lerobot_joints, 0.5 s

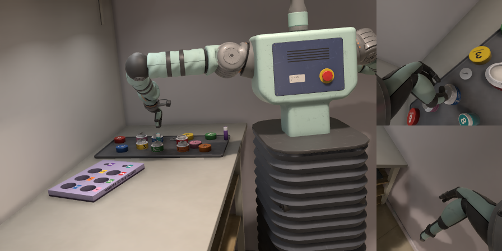R joints 53 52 -48 143 88 -135 132, 378 -136 163, -1 0 -100, 100 0 -1, 81, tips 13 -10 103, 18 89 104, 3 90 105. L joints -18 92 -3 104 92 -31 11, 391 502 66, -1 1 -100, -99 15 1, 5, tips 14 -27 90, 15 -52 92, 6 -36 61. Torso joints 254. Base. Camera -1451 465 544, 97 -5 -25, -7 -99 -8
{"right_j1.pos": 53.0, "right_j2.pos": 51.5, "right_j3.pos": -48.3, "right_j4.pos": 143.4, "right_j5.pos": 88.0, "right_j6.pos": -134.9, "right_j7.pos": 132.1, "right_grip.pos": 100, "right_thumb_x.pos": 12.7, "right_thumb_y.pos": -10.3, "right_thumb_z.pos": 103.3, "right_index_x.pos": 17.8, "right_index_y.pos": 89.0, "right_index_z.pos": 104.3, "right_middle_x.pos": 3.4, "right_middle_y.pos": 89.6, "right_middle_z.pos": 105.3, "left_j1.pos": -18.3, "left_j2.pos": 92.0, "left_j3.pos": -2.7, "left_j4.pos": 104.3, "left_j5.pos": 91.9, "left_j6.pos": -31.1, "left_j7.pos": 10.9, "left_grip.pos": 6, "left_thumb_x.pos": 14.3, "left_thumb_y.pos": -26.9, "left_thumb_z.pos": 90.4, "left_index_x.pos": 14.8, "left_index_y.pos": -52.2, "left_index_z.pos": 91.8, "left_middle_x.pos": 5.7, "left_middle_y.pos": -36.1, "left_middle_z.pos": 61.3, "t1.pos": 253.5, "forward.pos": 0.0, "left.pos": 0.0, "turn_left.pos": 0.0}

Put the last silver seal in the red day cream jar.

{"right_j1.pos": 52.5, "right_j2.pos": 51.4, "right_j3.pos": -48.3, "right_j4.pos": 143.3, "right_j5.pos": 87.3, "right_j6.pos": -134.6, "right_j7.pos": 131.6, "right_grip.pos": 100, "right_thumb_x.pos": 12.6, "right_thumb_y.pos": -10.3, "right_thumb_z.pos": 103.3, "right_index_x.pos": 17.8, "right_index_y.pos": 89.0, "right_index_z.pos": 104.3, "right_middle_x.pos": 3.4, "right_middle_y.pos": 89.6, "right_middle_z.pos": 105.3, "left_j1.pos": 0.5, "left_j2.pos": 77.2, "left_j3.pos": -6.7, "left_j4.pos": 94.3, "left_j5.pos": 125.2, "left_j6.pos": -64.9, "left_j7.pos": -41.2, "left_grip.pos": 6, "left_thumb_x.pos": 14.2, "left_thumb_y.pos": -26.8, "left_thumb_z.pos": 90.5, "left_index_x.pos": 14.6, "left_index_y.pos": -52.5, "left_index_z.pos": 91.9, "left_middle_x.pos": 5.6, "left_middle_y.pos": -36.4, "left_middle_z.pos": 61.6, "t1.pos": 255.7, "forward.pos": 0.1, "left.pos": 0.1, "turn_left.pos": 0.0}
